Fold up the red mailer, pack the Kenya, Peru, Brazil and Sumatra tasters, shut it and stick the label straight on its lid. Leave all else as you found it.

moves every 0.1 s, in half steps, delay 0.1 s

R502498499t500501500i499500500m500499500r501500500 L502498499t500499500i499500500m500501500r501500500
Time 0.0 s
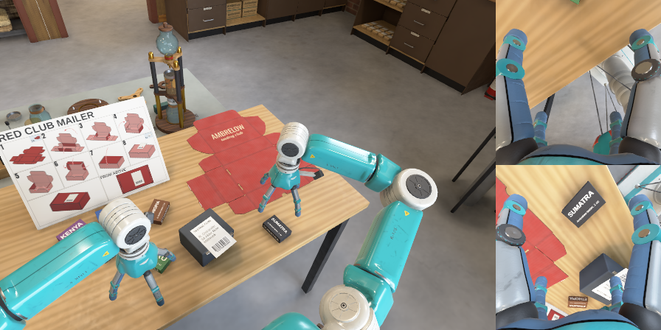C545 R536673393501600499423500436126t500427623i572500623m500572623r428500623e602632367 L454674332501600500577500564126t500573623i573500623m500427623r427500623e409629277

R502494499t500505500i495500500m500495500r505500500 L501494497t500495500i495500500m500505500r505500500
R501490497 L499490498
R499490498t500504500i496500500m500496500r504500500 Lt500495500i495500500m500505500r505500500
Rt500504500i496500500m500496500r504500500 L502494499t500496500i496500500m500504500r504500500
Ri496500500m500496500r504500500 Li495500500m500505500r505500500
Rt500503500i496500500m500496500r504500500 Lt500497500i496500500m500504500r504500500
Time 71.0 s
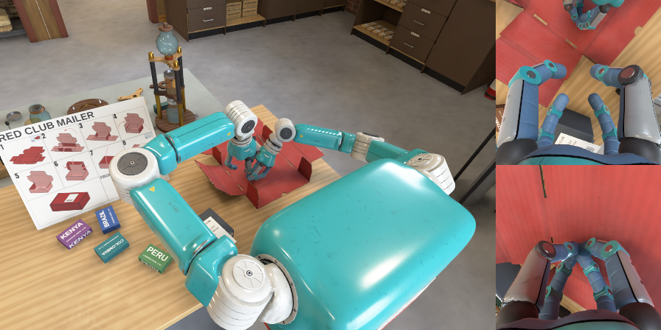C545 R518710444452582469587541473000t500493622i507500620m500505621r491500623e616672451 L511671422508597522584482551040t500527623i527500623m500474623r474500623e451623363

L528518474494448502500
L527524481496448500500
L525528488496448500500
L526534494496450500500
L525536499496450501500
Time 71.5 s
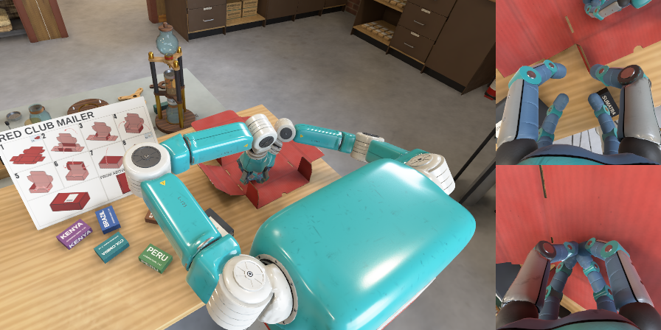C545 R518710444452582469587541473000t500493622i507500620m500505621r491500623e616672451 L518678417497598519551485585040t500527623i527500623m500474623r474500623e458624369

L522536500496448501500
L522532502496452500500
L513520501497470499500
L503506501500490500500
hold
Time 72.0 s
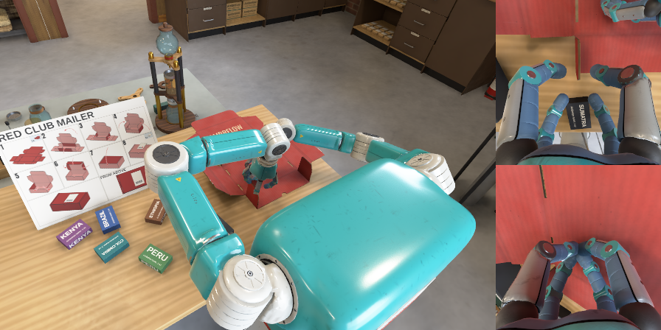C545 R518710444452582469587541473000t500493622i507500620m500505621r491500623e616672451 L522685416491599514520488597040t500527623i527500623m500474623r474500623e464627374

hold
hold
hold
hold
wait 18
L498528501
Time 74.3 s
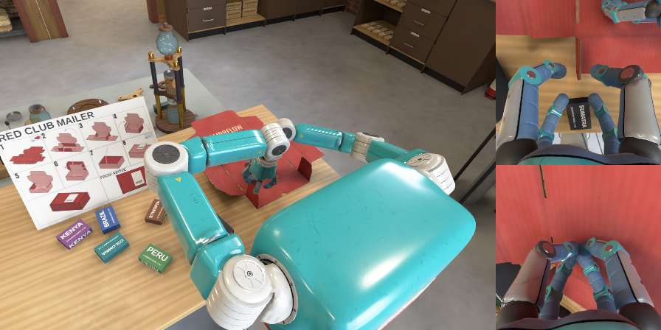C545 R518710444452582469587541473000t500493622i507500620m500505621r491500623e616672451 L522685416491599514520488597040t500527623i527500623m500474623r474500623e464627374

L497556499
L497566497
L497560497
L497536499
hold
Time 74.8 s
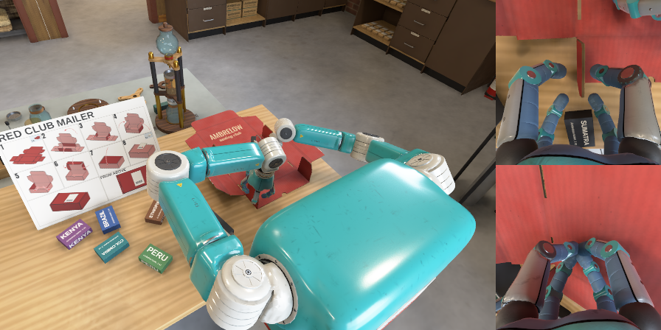C545 R518710444452582469587541473000t500493622i507500620m500505621r491500623e616672451 L522699416491599514520488597040t500527623i527500623m500474623r474500623e464636374

hold
Lt500496500i495500500m500504500r505500500
L498498501t500495500i494500500r506500500
Lt500495500m500504500
Lt500495500i494500500m500505500r506500500
Lt500495500i494500500r506500500
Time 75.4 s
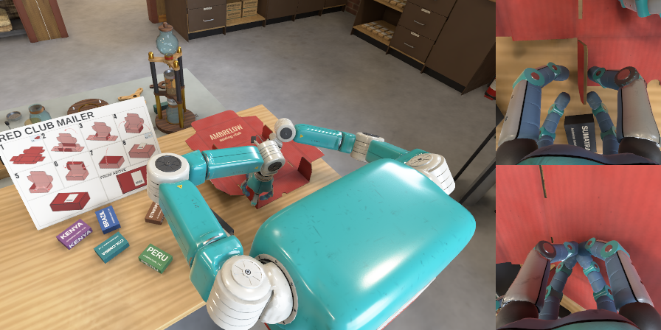C545 R518710444452582469587541473000t500493622i507500620m500505621r491500623e616672451 L522700416491599514520488597031t500522623i522500623m500477623r479500624e464636373

Rr504500498 Lt500495500i494500500m500505500r506500500
Lt500495500i494500499m500505500r506500499
Lt500495500i494500499m500505500r506500499
Lt500495500i494500500m500505500r506500500
Lt500495500i495500500m500505500r505500500
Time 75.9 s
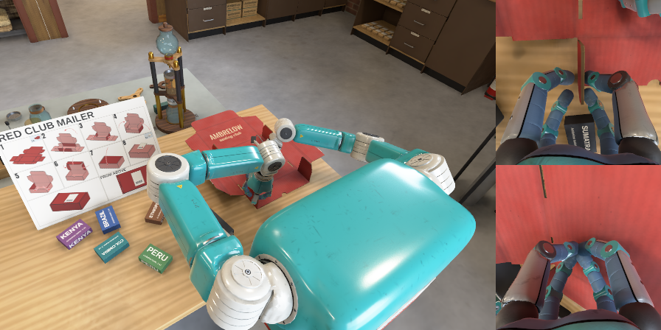C545 R518710444452582469587541473000t500493622i507500620m500505621r491500623e616672451 L522700416491599514520488597017t500514623i514500623m500484623r487500623e464636373

Lt500495500i495500500m500505500r505500500
Lt500495500i494500500m500505500r506500500
Lt500495500i499500500m500505500r501500500
Lt500500499m500505500
Lt500497498i493500497m500504498r507500497
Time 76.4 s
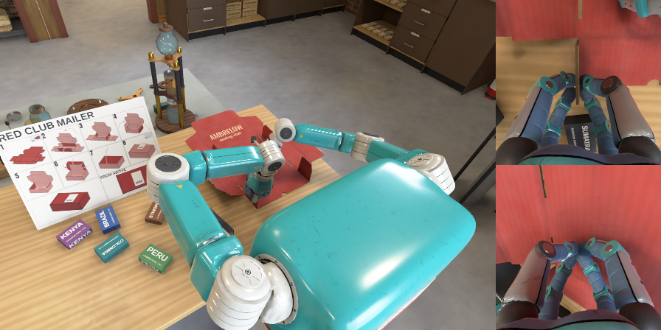C545 R518710444452582469587541473000t500493622i507500620m500505621r491500623e616672451 L522700416491599514520488597006t500509624i511500624m500490624r490500624e464636374

Lt500491494i484500491m500512492r516500491
Lt500485491i477500485m500519486r523500485
Lt500483490i476500484m500521485r525500483
Lt500485491m500520487r524500484
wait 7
L498496501
L488486509495500498500
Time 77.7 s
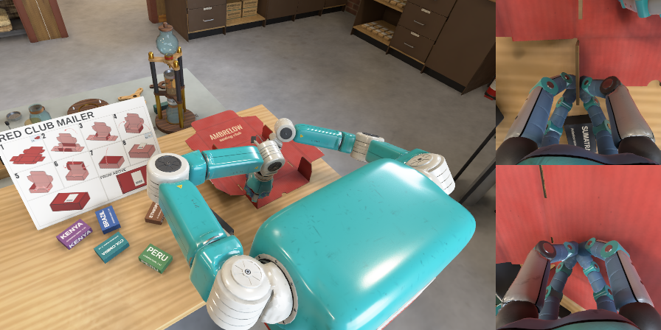C545 R518710444452582469587541473000t500493622i507500620m500505621r491500623e616672451 L521700416491599514520488597002t500507623i508500623m500492622r493500623e464636373

L479478517490500497500
L475476525488500496500
L474478532490500496500
L474482536491498495500
L473486539492498497500
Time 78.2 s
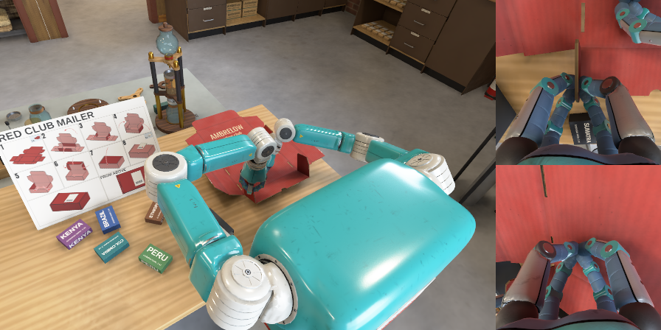C545 R518710444452582470587541473000t500493622i507500620m500505621r491500623e616672451 L516695422496600504520497598002t500507623i508500623m500492622r493500623e463634373

L473492539492500497500
L473498541492500497500
L473506539491500495500
L473514539491500495500
L474520536492500497500i477501485m500518488r523501484
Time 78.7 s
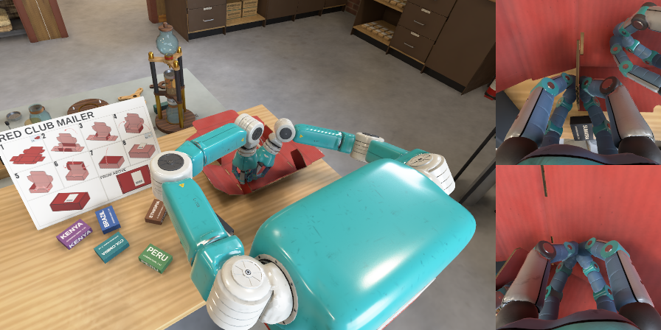C545 R518710445451582470587542473000t500493622i507500620m500505621r491500623e616672451 L511695431503600494520505598001t500507623i508500623m500492622r493500623e467636375

L475526534492500497500i477501484r524501483
L478532530492500497500i477501484r524501483
L482536525492500497500t500489494i482501489m500514492r518501489
L488528513t500496498i494500497m500505498r507500497
L495516504498500501500t500501500i501500500m500499500r499500500
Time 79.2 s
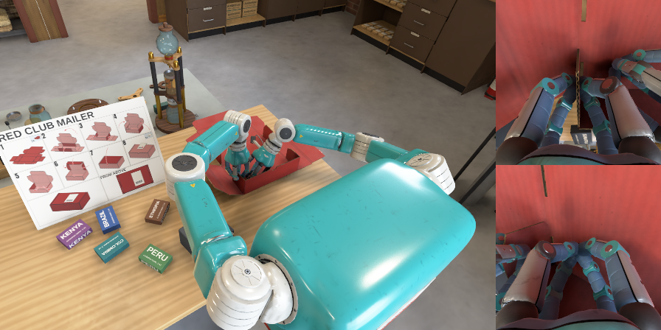C545 R518710444451582470587542473000t500493622i507500620m500505621r491500623e616672451 L507700437507599487521511597002t500507623i508500623m500492622r493500623e474640378

Lt500502500i502500500m500498500r498500500
Lt500503500i503500500m500497500r497500500
Lt500504500i504500500m500496500r497500500
Lt500513500i514500499m500487500r487500499
Lt500519499i520500498m500482500r481500498
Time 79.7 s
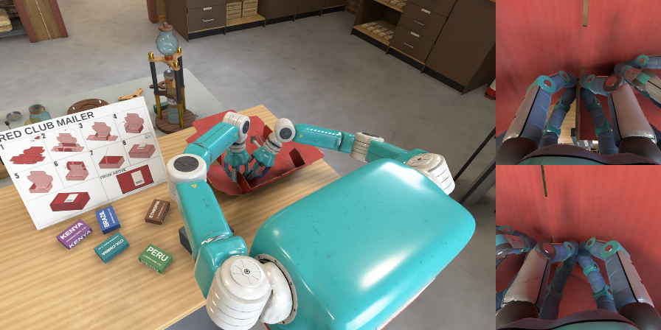C545 R518710444452582470587541473000t500493622i507500620m500505621r491500623e616672451 L506702437507599487520512597014t500514623i513500624m500487622r487500624e474641378

Lt500514500i515500499m500487501r485500499
Lt500507500i508500500r492500500
L500498500
hold
Lt500499500
Li499500500
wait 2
L500492500503500501500
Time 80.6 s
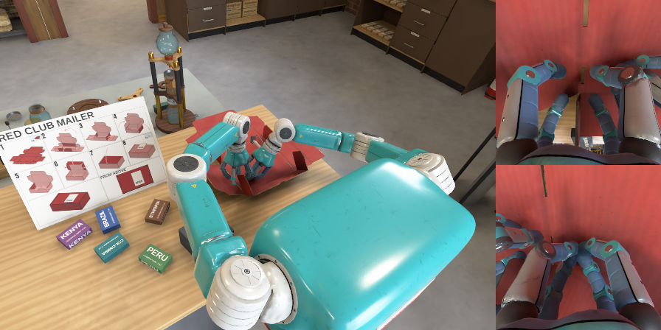C545 R518710444452582470587541473000t500493622i507500620m500505621r491500623e616672451 L506702437507599487520511597039t500527623i527500623m500474623r473500623e474640378

L499458503511500506500
L496424506520500512500
L487416520523500514500
Rr503500498 L474430538525500514500
L463460558525500514500
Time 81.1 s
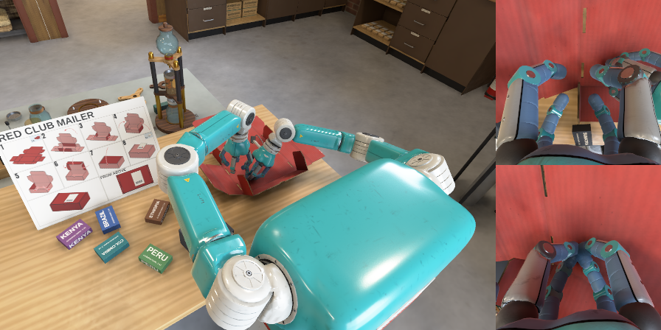C545 R518710444451582470587541473000t500493622i507500620m500505621r491500623e616672451 L503686442496600505520496598039t500527623i527500623m500474623r473500623e469629377

L453488571524500516500
Rr504500498 L451502576524500516500
L449504577526500516500
L449504577526500516500
L453504571523500514500
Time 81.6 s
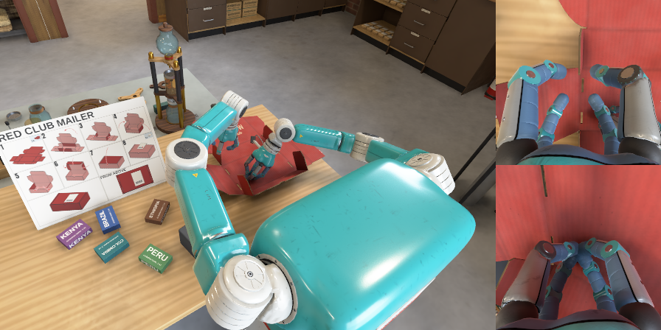C545 R518710444452582470587541473000t500493622i507500620m500505621r491500623e616672451 L488685463481594527522477595039t500527623i527500623m500474623r473500623e476629380

L470502544514500509500
hold
hold
hold
L500498500
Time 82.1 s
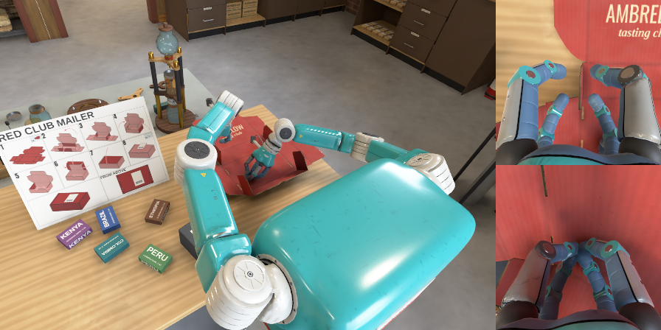C545 R518710444452582470587541473000t500493622i507500620m500505621r491500623e616672451 L484686469478592533523472593039t500527623i527500623m500474623r473500623e479631381

hold
hold
L503500501
hold
hold
L500498500
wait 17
Rr505500498
hold
hold
hold
L501526504500502500500
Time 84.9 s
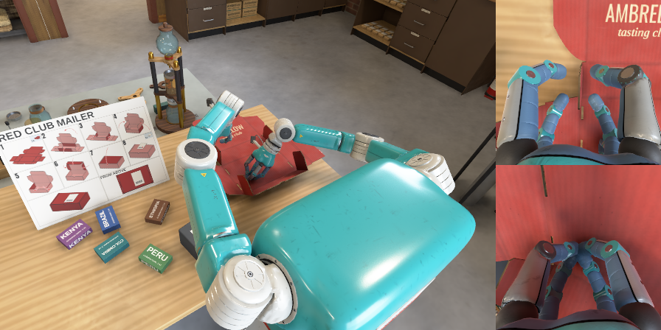C545 R518710444452582470587541473000t500493622i507500620m500505621r491500623e616672451 L485686469478592533523472593039t500527623i527500623m500474623r473500623e479631381

L503554507502504499500
L504566509500504500500
L504560509500504500500
L505534507
L501510502
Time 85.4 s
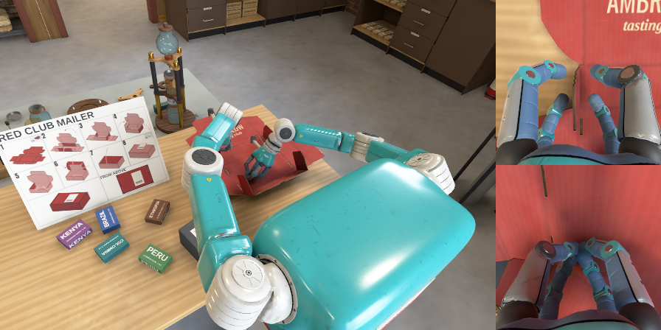C545 R518710444452582469587541473000t500493622i507500620m500505621r491500623e616672451 L486700470479592534525472593039t500527623i527500623m500474623r473500623e484639382

hold
Lt500496500i497500500m500504500r504500500
Lt500495500i496500500m500505500
Lr505500500
Lt500495500i496500500m500505500r505500500
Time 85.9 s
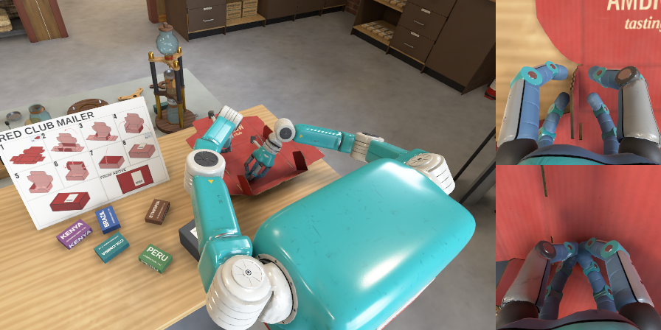C545 R518710444452582470587541473000t500493622i507500620m500505621r491500623e616672451 L486700471479592534525471592031t500522623i524500623m500478623r477500623e484639382

Lt500495500i496500500m500505500r505500500
Lt500495500i496500500m500505500r505500500
Lt500495500i496500500m500505500r505500500
Lt500495500i496500500m500505500r505500500
Lt500495500i496500500m500505500r505500500
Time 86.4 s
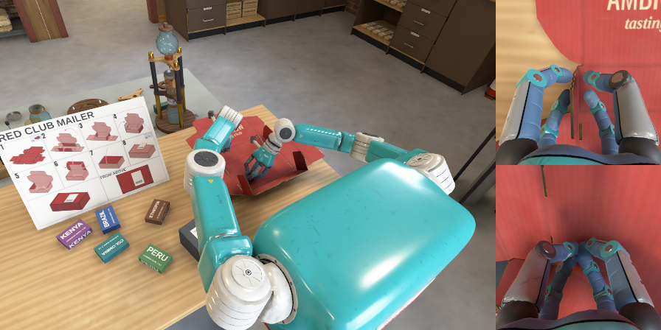C545 R518710444452582470587541473000t500493622i507500620m500505621r491500623e616672451 L486700470479592534525471592018t500515623i518500623m500484623r483500623e484639382

Lt500495500i496500500m500505500r505500500
Lt500495500i496500500m500506500r505500500
Rr504500498 Lt500495500i495500500m500506500r505500500
Lt500495500i495500500m500506499r505500500
Lt500498500i495500500m500501499r506500500
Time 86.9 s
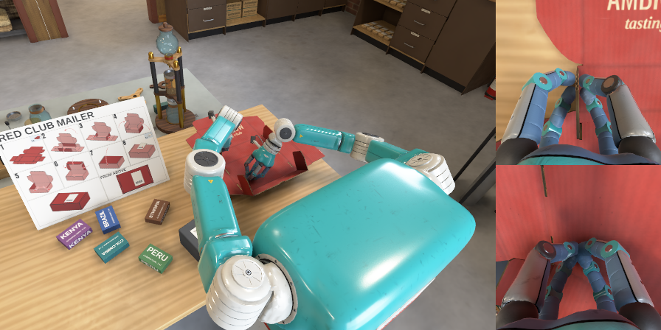C545 R518710444452582470587541473000t500493622i507500620m500505621r491500623e616672451 L486700470479592534525471592006t500509624i513500623m500489624r490500624e484639382

Lt500501500i495500500m500501499r506500500
Lt500497499i498500499m500504498r503500499
Lt500491495i491500494m500514493r510500493
Lt500485492i483500489m500521488r518500487
Lt500483489i478500485m500525484r523500483
Li480500487r522500485
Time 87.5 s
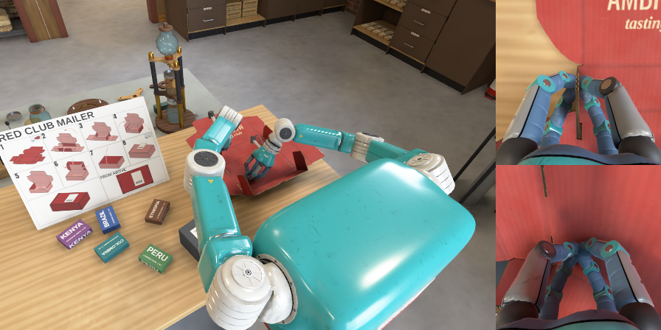C545 R518710444452582469587541473000t500493622i507500620m500505621r491500623e616672451 L486700471479592534525471592002t500507623i509500622m500492623r493500623e484639382

Lm500523485r521500485
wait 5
L502496499
L507488491501498504500
L514478481502498506500
L518478475504500505500
L520480470503500503500
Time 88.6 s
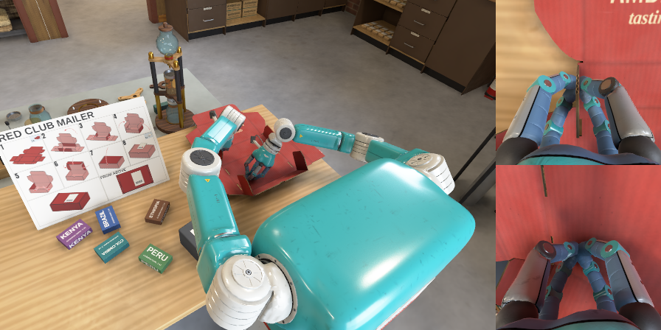C545 R518710444452582469587541473000t500493622i507500620m500505621r491500623e616672451 L487698468476590535526471592001t500507623i509500622m500492623r493500623e478636381

L523484465503500503500i482500488
L526488464503500501500
L526494464503500501500
L526500464503500501500
L528508463503500501500
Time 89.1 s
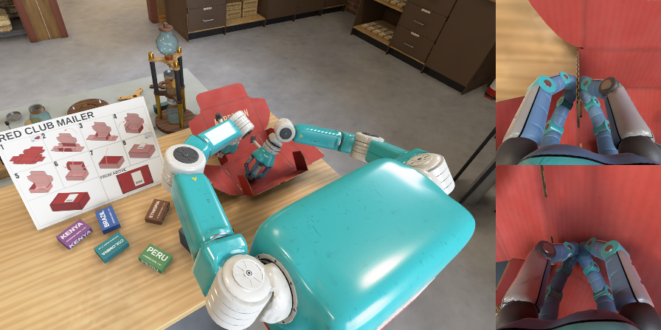C545 R518710444452582469587541473000t500493622i507500620m500505621r491500623e616672451 L492695460472587540526467591001t500507623i508500621m500492623r493500623e471632377

L528514463503502501500
L527520465503502501500
L523526467501500502500
L522534470500500500500i483501489m499522485r521501485
L520536475500502500500
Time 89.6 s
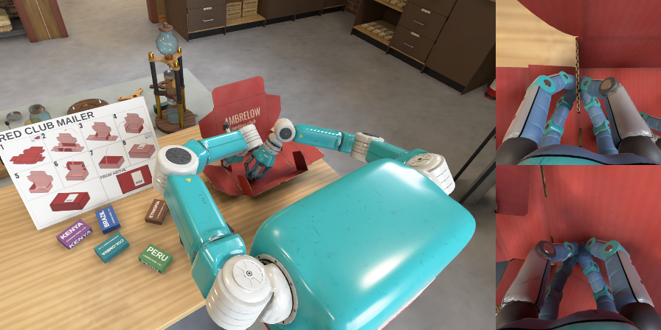C545 R518710444452582469587541473000t500493622i507500620m500505621r491500623e616672451 L498697452470584545527463589001t500506623i509500621m500492623r493500623e468633376

L513528484
L506518493497500499500
hold
hold
R506522500
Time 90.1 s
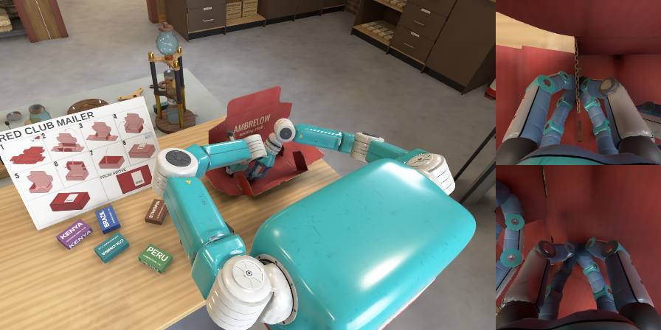C545 R518710444452582469587541473000t500493622i507500620m500505621r491500623e616672451 L499700449469583546528462588000t500506623i509500621m500492623r493500623e468634376

R512510504t500495502i506500503m500506503r498500500 Lt500480486i476501483m499529477r528501477
R519498510t500472505i529500507m500529507r476500504 L500510500t500479484i474501481m499530475r530501475
R522488513t500452504i551500505m500551505r456500503 Lt500478484i474501481m499531474r530501474
R521478515t500454500i554500502m500552502r453500500 Li474501481m499531474r530501474
R519478516i551500497m500550497r465500497
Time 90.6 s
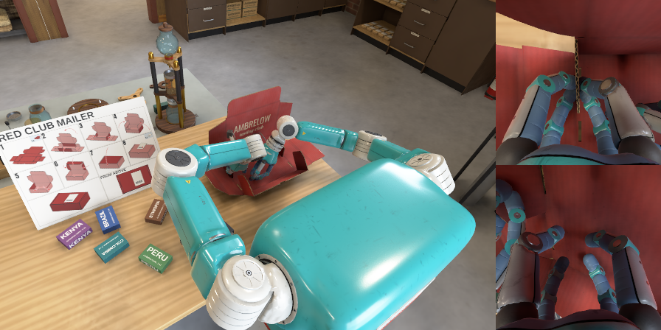C545 R521706446452582469587541473065t500453627i533500626m500531627r458500627e619670453 L499700449469583546528462588000t500506622i509500621m500493623r493500623e468634376

R519482516t500485496i543500492m500545491 L501510502
R519480516i533500490m500536489
R517474515502498499500t500498499i521500491m500524490
R516468513507494506500i499500499m500502498r499500499
R518470512510488513500i488500504m500488504e524498501
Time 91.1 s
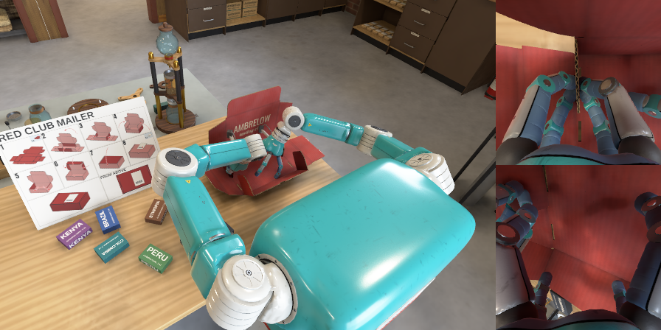C545 R526699450452583470587542475125t500439623i577500617m500577617r439500624e623666455 L499700449469583545527462588000t500506622i509500621m500493623r493500623e468634376

R518470512514482518500i485500506m500484507e529504497
R518470512516480519500t500501500i489500504m500488505 Li474501482m499531474r530501474
R518470512517480521500m500493503
R517472510515480522500i496500501r501500500
R517472510515480522500t500501500m500498500 Li474501482m499531474r530501474
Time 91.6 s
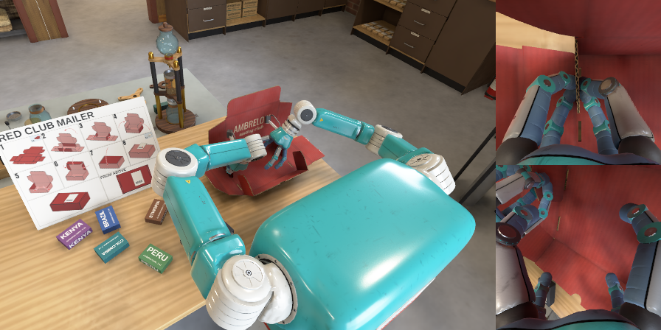C545 R530691453442576472580560498108t500440623i561500623m500561623r440500623e631666454 L499700449469583545527462588000t500506622i509500621m500493623r493500623e468634376

R517472510517480521500 Li474501482m499531474r530501474
R517472510517480521500m500499500 Li474501482m499531474r530501474
R517472510514480520500 Li474501482m499531474r530501474
R519472510514480520500 Li474501482m499531473r530501474
R519472510517480521500 Li475501482m499531473r530501474
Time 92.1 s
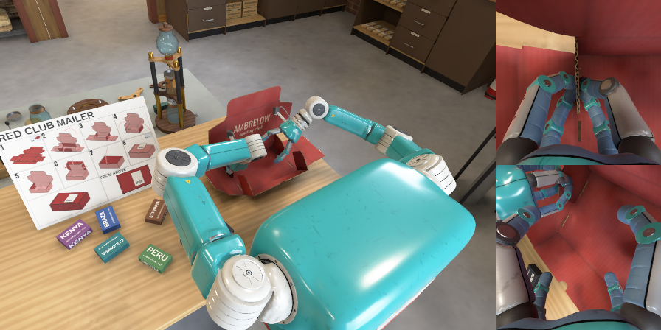C545 R535684456433568470564573522106t500441623i560500623m500560623r440500623e639666453 L499700449469583546527462588000t500506622i509500621m500493623r493500623e468634376

R519472510517480521500 Li475501482m499531473r530501474
R519472510514480520500 Li475501482m499531473r530501473
R519474510515480522500 Li475501482m499531473r530501473
R523476508517480521500 Li475502482m499531473r530501473
R526478505517480521500 Li475502482m499531473r530501473
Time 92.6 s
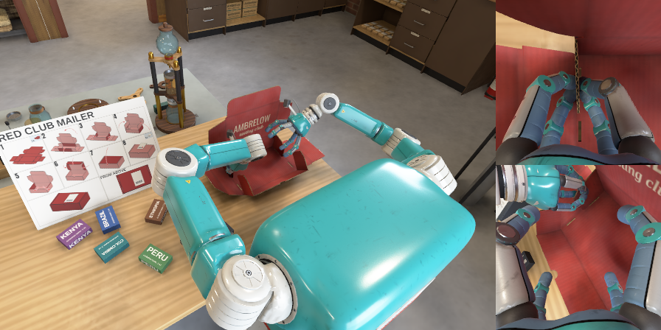C545 R540676458425558467541579545106t500441623i560500623m500560623r440500623e645667451 L499700449469583546527462588000t500506622i509500621m500493623r493500623e468634376

R527482502516480519500 Li475502482m499531473r530501473
R530486501516480519500 Li475502482m499531473r530501473
R532488500515480522500 Li475502482m499531473r530501473
R533494497515480522500 Li475502482m499531473r530501473
R533498496517480521500 Li475502482m499531473r531501473
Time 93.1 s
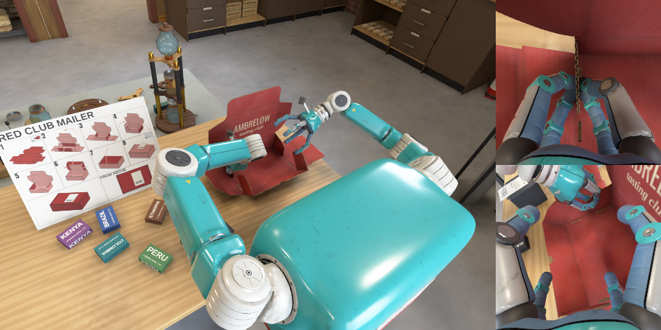C545 R549673458421547460515577562106t500441623i560500623m500560623r440500623e651671446 L499700449469583546527462588000t500506622i509500621m500493623r493500623e468634376

R532500494517480521500 Li475502482m499531473r531502473
R534502493514480520500 Lt499479484i475502483m499531473r531502473
R534502493514480520500 Lt499479484i475502483m499531473r531502473
R529506493516480519500 Lt499479484i475502483m499531473r531502473
R519524494511488511500 Lt499479484i475502483m499531473r531502473
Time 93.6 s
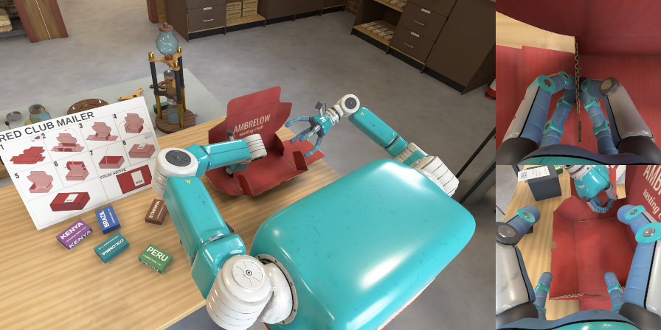C545 R558673456421538452487567573106t500441623i560500623m500560623r440500623e655676441 L499700449469583546527462588000t500506622i509500621m500493623r493500623e468634376

R507542497 Li475502483m499531473r531502473
R503550497 Li475502483m499531473r531502473
R499550498 Lt499479485i475502483m499531473r531502473
R494534511 Lt499479485i475502483m498531473r531502473
R486514525 Lt499479485i475502483m498531473r531502473
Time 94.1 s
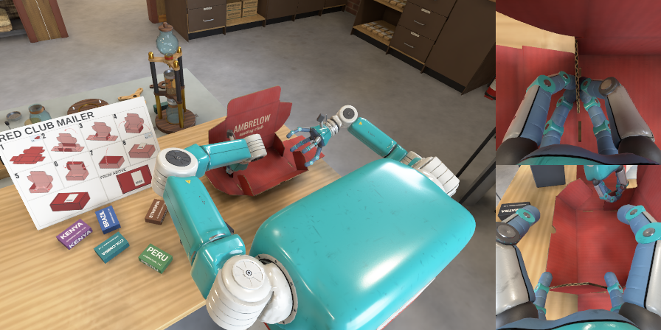C545 R558685456421537451485566574106t500441623i560500623m500560623r440500623e655681437 L499700449469583546527462588000t500506622i509500621m500493623r493500623e468634376

R479498534 Lt499479485i475502483m498531473r531502473
R476490538500500500500 Lt499479485i475502483m498531473r531502473
R475492540 Lt499479484i476502483m498531472r531502473
R475498540i499500500m500499500r502500500 Lt499479485i476502484m498531473r531502473
R477506539t500504500i493500501m500493501r507500501 Lt499479485i476502484m498531473r531502473
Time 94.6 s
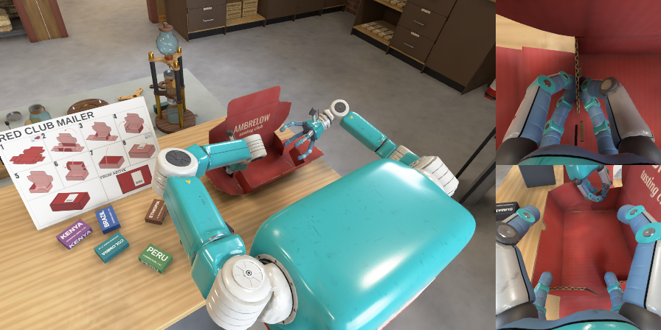C545 R552684466422537450485566573106t500441623i560500623m500560623r441500623e646679443 L499700449469583546528462588000t500506622i509500621m500493623r493500623e468634376

R483514533t500508501i487500501m500487501r513500501 Lt499479485i476502484m498531473r531502473
R488524520t500500499i500500499m500500499r498500500 Lt499479485i476502484m498531473r531502473
R496532506t500497499i504500499m500504499r493500499 Lt499479485i476502484m498532473r531502473
R500526500r486500498 Lt499479485i476502484m498532473r531502473
Rt500498500m500507500r483500498 Lt499479484i476502483m498532472r531502472
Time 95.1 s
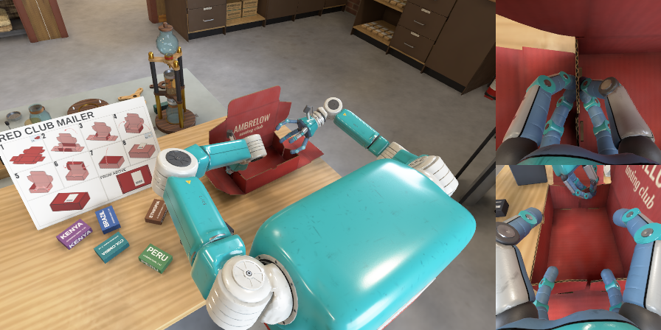C545 R550686470422537450485566573098t500442623i557500623m500552624r454500624e641678445 L499700449469583546528462588000t500506622i509500621m500493623r493500623e468634376

Rm500509499r480500497 Lt499479484i476502483m498532472r531502472
Rm500510499r478500496 Lt499479484i476502483m498532472r531502472
Rm500511498r476500495 Lt499479485i476502484m498532473r531502473
Rm500512498r474500495 Lt499479485i476502484m498532472r531502472
Rm500514498r472500494 Lt499479485i476502484m498532472r531502472
Rm500515498r470500493 Lt499479485i476502484m498532472r531502472
Rm500516497r469500492 Lt499479485i476502484m498532472r531502472
Rm500517497r467500491 Lt499479485i476502484m498532472r531502472
Rm500518496r466500490 Lt499479485i476502484m498532472r531502472
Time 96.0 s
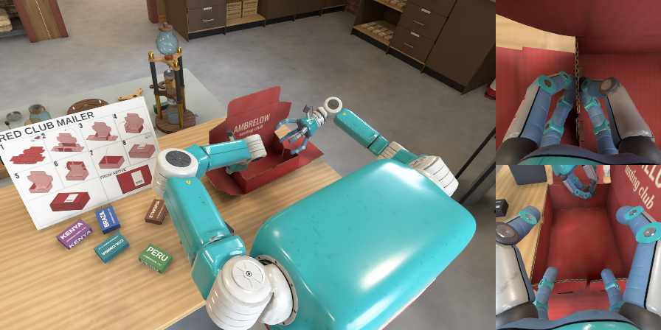C545 R550686470422537450485566574099t500441623i559500623m500553624r451500625e641678445 L499700449469583546528462588000t500506622i509500621m500493623r493500623e468634376

Rm500518496r465500489 Lt499479485i476503484m498532472r531502472
Rm500519495r464500488 Lt499480486i477502485m498531474r530502474
Rm500519495r463500487 Lt500490494i488501494m499517490r516501490
Rm500519495r462500487 Lt500501500i500500501m500500501r500500501
Rm500519495r462500486 Lt500502500i502500500m500498500r498500500
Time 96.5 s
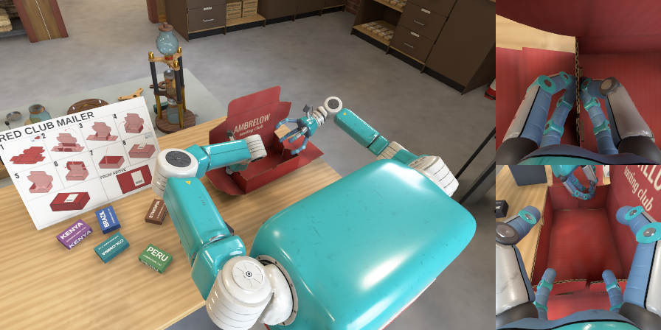C545 R549685470421537450485566573102t500441623i559500623m500556624r448500624e641678445 L499700449469583546528462588002t500507623i509500622m500492624r493500623e468634376

Rm500520494r461500485 Lt500503500i503500500m500497500r497500500
Rr461500484 Lt500503499i504500499m500497499r497500499
Lt500509499i510500500m500490499r491500499
Rm500518495r462500484 Lt500519499i521500500m500480498r480500499
Rr462500484 Lt500521501i525500501m500474499r474500500
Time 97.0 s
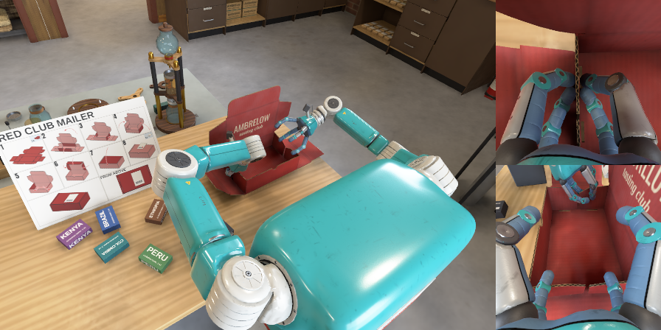C545 R549685471421537451485566574105t500441623i559500623m500559623r444500624e641678446 L499701449470584545528463589021t500517622i519500622m500483623r484500622e468635376

Lt500524501i525500501m500475500r474500501
Rr462500483 Li515500501m500483501
Lt500510500
Lr496500500
Rm500516496
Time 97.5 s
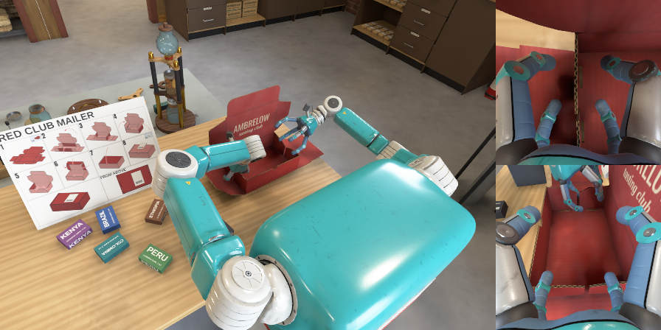C545 R549684471421537451485566574106t500441623i559500623m500560623r442500624e641677446 L499701449470584545528463589069t500541623i541500623m500459623r459500623e468635376

Rm500515496
hold
hold
L502484499
Rm500514496 L506458493
L507440491497502499500
